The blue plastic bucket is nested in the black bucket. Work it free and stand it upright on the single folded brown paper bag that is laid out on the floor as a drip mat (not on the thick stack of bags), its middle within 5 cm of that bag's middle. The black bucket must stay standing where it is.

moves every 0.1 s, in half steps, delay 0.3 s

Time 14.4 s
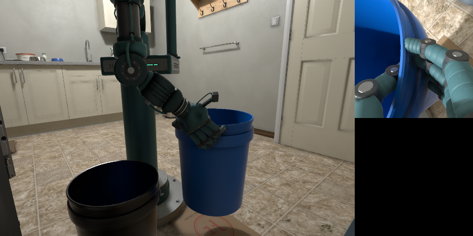C513 R533559405570562536501549413006t500489643i535495641m512504645r488520646l465526646

R511594512506496501500
R508582507
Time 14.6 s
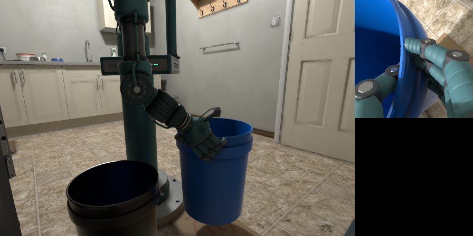C513 R534567406570562536502549413006t500488643i535495641m512504645r488520646l465526646

R505572505506498499500t500532480r500477490l500477492
R502554502
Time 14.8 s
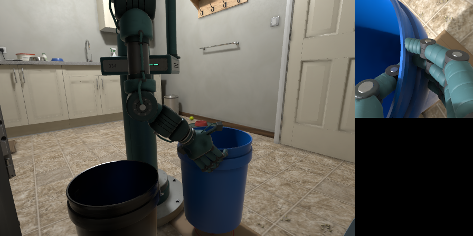C513 R536578408569562538503549413006t500488643i535495641m512504645r488520646l465526646

R500544502
R500534500
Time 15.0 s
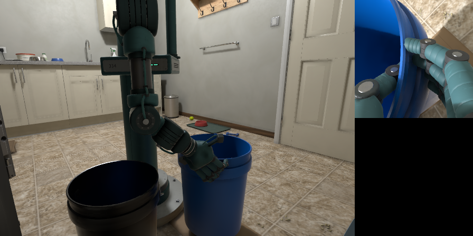C513 R537587408568562538504549413006t500488643i535495641m512504645r488520646l465526646

R500528500
R498520500
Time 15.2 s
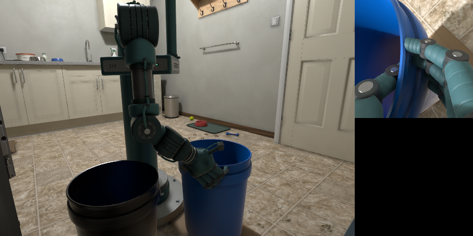C513 R537593409568562538505548412006t500488644i535495641m512504645r488520646l465526646

R498514500
R498506500
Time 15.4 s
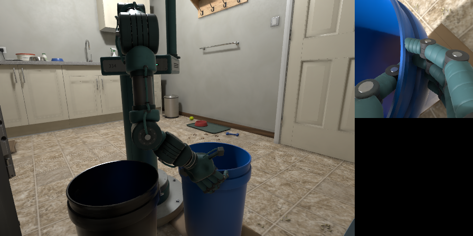C513 R537597409568562538505548413006t500488644i535495641m512504645r488520646l465526646

hold
hold
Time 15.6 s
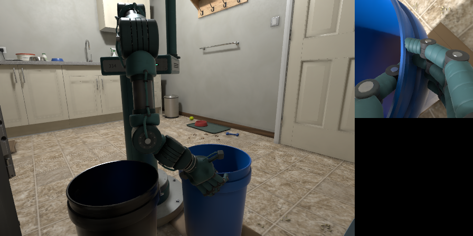C513 R537599409568562538505548413005t500489644i535496641m512504645r488520646l465526646

R498506502505500505500t500517492i500498499m500494498r500488496l500489497
R497506503t500501500i500499500m500499500r500499500l500499500
Rt500499500i500501500m500501500r500501500l500501500
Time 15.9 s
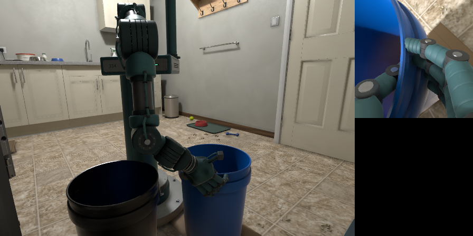C513 R537600408569562538505548413005t500489644i535496641m512504645r488520646l465526646

Rl500501500
Rt500500499i500502500m500502500r500502500l500501500
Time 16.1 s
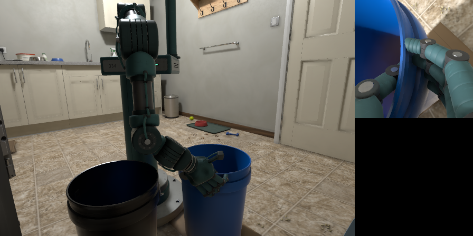C513 R537600408568563538504548412005t500488644i535496641m512504645r488520646l465525646

R498500500t500500499i500502500m500502500l500501500
R498490498t500496499i500506501m500506500r500505500l500505500
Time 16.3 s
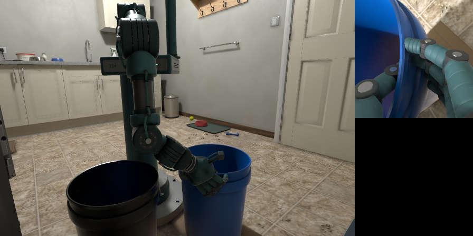C513 R537600409568563539504549413008t500486644i535495641m512504645r488520646l465526646

R499476496t500488500i500517504m500514501r500510500l500509500
R499460494t500482500i500521505m500519502r500513501l500513500
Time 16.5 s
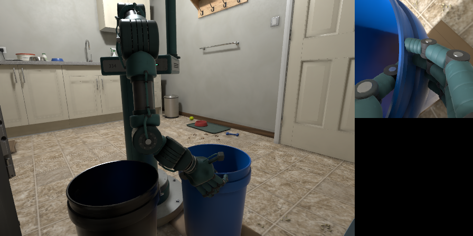C513 R537600409567563539504550413009t500486644i535496641m512505645r488521646l465528646

R498446492t500483500i500522504m500519501r500513500l500512500
R498430488t500485500i500523503m500517501r500512500l500511500
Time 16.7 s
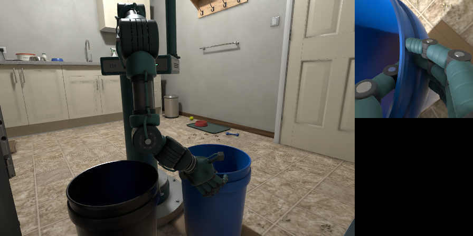C513 R536599409567563540504550414011t500485644i535498641m512507645r488523646l465529647

R493418485t500487500i500521502m500515500r500512500l500511500
R486412484t500487500i500519501m500514500r500512500l500511500
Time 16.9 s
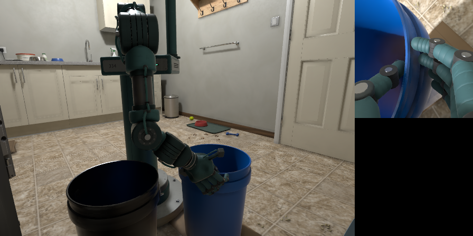C513 R536595408567563539504550414026t500479644i535509644m512516646r488529646l465535647

R482412483t500487500i500516500m500513500r500512500l500512500
R478414484t500486500i500514500m500513500r500512500l500512500
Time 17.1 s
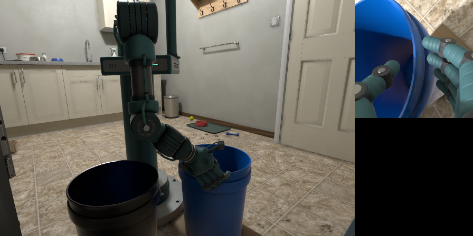C513 R536588407567563539504550414044t500470644i535521646m512527647r488537646l465542647

R476420483t500486500i500513500m500512500r500512500l500512500
R479432486t500485500i500513500m500512500r500512500l500512500
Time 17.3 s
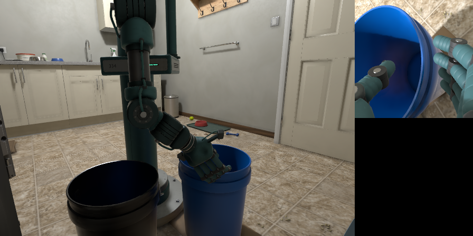C513 R535578405567563539503550413057t500464644i535534647m512535647r488544647l465548647

R481446490t500485500i500512500m500512500r500512500l500512500
R486462493t500485500i500512500m500512500r500512500l500511500
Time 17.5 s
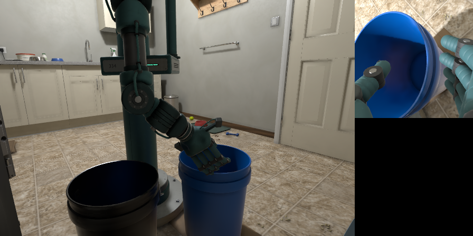C513 R532569403567563539503550414071t500458644i535542647m512542647r488550647l465555647

R491474494t500485500i500512500m500512500r500512500
R495486497t500485500i500512500m500512500r500509500
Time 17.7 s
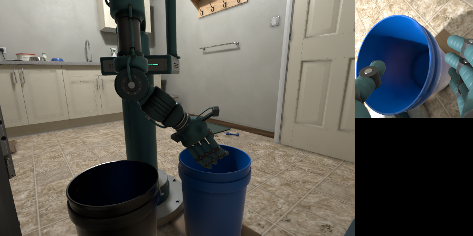C513 R530561402567563539503550413085t500451644i535549647m512549647r488558647l465563647

Rt500487500i500511500m500511500l500501500
Ri500509500m500509500
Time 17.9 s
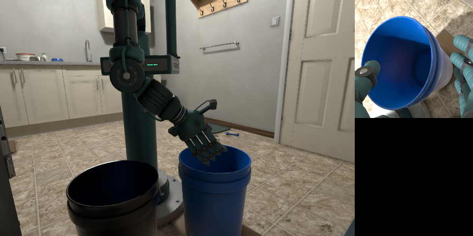C513 R528557401567563539504550414099t500443645i535556647m512557647r488565647l465571647

Rt500492500i500506500m500506500
hold
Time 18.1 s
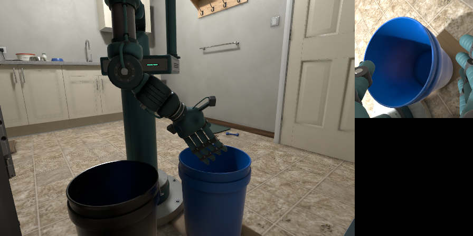C513 R528555400567563539504550414114t500436645i535564647m512564647r488573647l465574647

hold
hold
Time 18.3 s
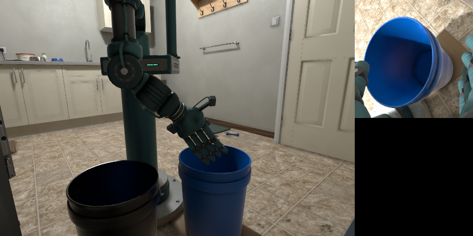C513 R528555400567563540504550414125t500429645i535571647m512571647r488574647l465574647

hold
hold
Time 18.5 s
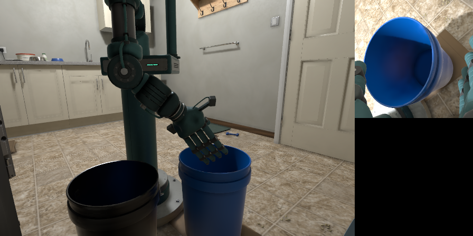C513 R528555400567563540504550414126t500425645i535574647m512574647r488574647l465574647

hold
hold
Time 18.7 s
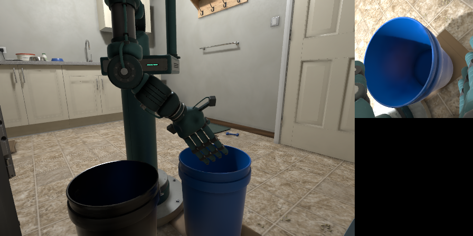C513 R528555400567563540504550414126t500424645i535574647m512574647r488574647l465574647

hold
hold
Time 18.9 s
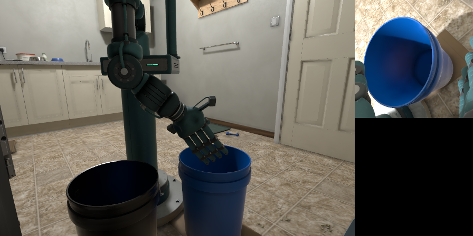C513 R528555400567563540504550414126t500424645i535574647m512574647r488574647l465574647

hold
hold
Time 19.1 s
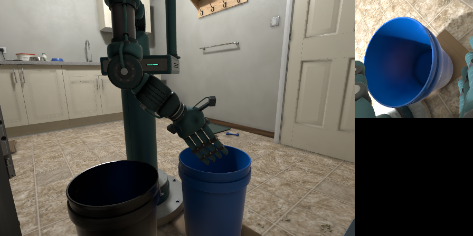C513 R528555400567563540504550414126t500424645i535574647m512574647r488574647l465574647

hold
hold
